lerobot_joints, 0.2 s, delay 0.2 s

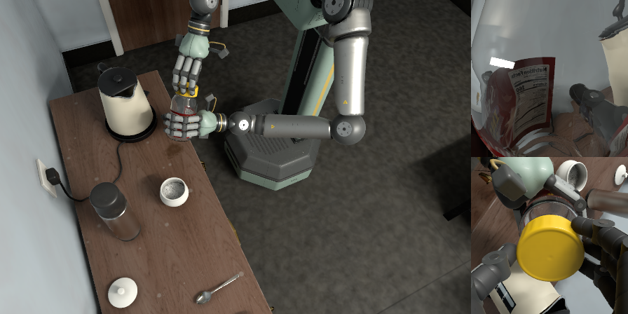R joints 118 -2 -105 92 -51 -1 142, 551 211 266, 40 41 -82, 54 61 58, 62, tips 0 -39 145, 23 29 147, 0 40 147, -23 34 147. L joints 20 54 -63 105 52 -1 104, 636 249 188, 93 -22 29, -5 -87 -49, 25, tips 0 29 143, 23 -16 144, 0 -14 145, -23 -19 144. Torso joints 712. Camera 749 860 1009, -26 -44 -86, -90 42 5
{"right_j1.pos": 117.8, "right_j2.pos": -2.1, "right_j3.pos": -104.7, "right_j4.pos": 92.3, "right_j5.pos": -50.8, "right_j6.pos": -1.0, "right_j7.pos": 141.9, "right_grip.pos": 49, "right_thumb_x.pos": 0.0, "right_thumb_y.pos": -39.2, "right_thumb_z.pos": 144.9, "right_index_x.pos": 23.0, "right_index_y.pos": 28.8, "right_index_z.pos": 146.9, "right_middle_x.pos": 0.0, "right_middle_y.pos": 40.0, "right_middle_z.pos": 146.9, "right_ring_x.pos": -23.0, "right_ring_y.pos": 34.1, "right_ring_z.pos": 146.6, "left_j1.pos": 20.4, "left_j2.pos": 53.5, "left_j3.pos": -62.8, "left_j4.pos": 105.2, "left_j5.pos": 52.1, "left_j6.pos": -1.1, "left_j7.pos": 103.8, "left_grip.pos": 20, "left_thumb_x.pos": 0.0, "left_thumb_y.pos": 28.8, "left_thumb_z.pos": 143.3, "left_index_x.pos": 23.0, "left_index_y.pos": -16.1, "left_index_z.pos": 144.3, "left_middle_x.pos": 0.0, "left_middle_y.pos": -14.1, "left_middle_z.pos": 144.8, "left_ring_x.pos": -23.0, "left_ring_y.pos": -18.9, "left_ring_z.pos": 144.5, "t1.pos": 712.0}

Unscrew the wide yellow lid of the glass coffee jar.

{"right_j1.pos": 118.2, "right_j2.pos": -2.2, "right_j3.pos": -105.2, "right_j4.pos": 92.5, "right_j5.pos": -50.5, "right_j6.pos": -1.0, "right_j7.pos": 139.7, "right_grip.pos": 35, "right_thumb_x.pos": 0.0, "right_thumb_y.pos": -12.7, "right_thumb_z.pos": 138.8, "right_index_x.pos": 23.0, "right_index_y.pos": 13.2, "right_index_z.pos": 142.6, "right_middle_x.pos": 0.0, "right_middle_y.pos": 25.4, "right_middle_z.pos": 144.7, "right_ring_x.pos": -23.0, "right_ring_y.pos": 18.6, "right_ring_z.pos": 143.3, "left_j1.pos": 20.5, "left_j2.pos": 53.8, "left_j3.pos": -62.8, "left_j4.pos": 105.6, "left_j5.pos": 51.8, "left_j6.pos": -1.7, "left_j7.pos": 104.0, "left_grip.pos": 8, "left_thumb_x.pos": 0.0, "left_thumb_y.pos": 10.6, "left_thumb_z.pos": 138.5, "left_index_x.pos": 23.0, "left_index_y.pos": -11.2, "left_index_z.pos": 143.3, "left_middle_x.pos": 0.0, "left_middle_y.pos": -3.2, "left_middle_z.pos": 141.8, "left_ring_x.pos": -23.0, "left_ring_y.pos": -12.9, "left_ring_z.pos": 142.5, "t1.pos": 712.1}
